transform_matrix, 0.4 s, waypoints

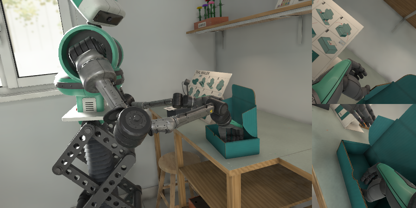R 522 -159 19, 2 1 -100, 75 66 3, 18, tips 14 30 125, 21 63 125, 4 63 125, -13 64 122, -27 66 110. L 580 32 139, 69 -68 -25, -70 -71 -1, 27, tips 14 -27 124, 21 -69 125, 4 -69 125, -12 -69 122, -28 -72 109. Base. Camera 180 -1002 422, 7 97 -23, 99 -9 -9
right matrix: -0.663 0.748 0.024 0.522 0.749 0.663 0.014 -0.159 -0.006 0.027 -1.000 0.019; gripper: 0.018; thumb: 0.014 0.030 0.125; index: 0.021 0.063 0.125; middle: 0.004 0.063 0.125; ring: -0.013 0.064 0.122; little: -0.027 0.066 0.110
left matrix: 0.166 -0.700 0.694 0.580 -0.183 -0.714 -0.676 0.032 0.969 -0.014 -0.247 0.139; gripper: 0.027; thumb: 0.014 -0.027 0.124; index: 0.021 -0.069 0.125; middle: 0.004 -0.069 0.125; ring: -0.012 -0.069 0.122; little: -0.028 -0.072 0.109
base: 0.000 0.000 0.000

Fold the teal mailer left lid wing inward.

right matrix: -0.653 0.757 0.020 0.521 0.758 0.652 0.016 -0.160 -0.001 0.026 -1.000 0.004; gripper: 0.016; thumb: 0.015 0.033 0.124; index: 0.021 0.064 0.126; ring: -0.013 0.065 0.122
left matrix: 0.117 -0.868 0.483 0.577 -0.227 -0.496 -0.838 -0.008 0.967 -0.012 -0.256 0.139; gripper: 0.049; thumb: 0.015 -0.010 0.125; index: 0.021 -0.074 0.125; middle: 0.004 -0.074 0.125; ring: -0.012 -0.074 0.122; little: -0.027 -0.077 0.109
base: 0.000 0.000 -0.001
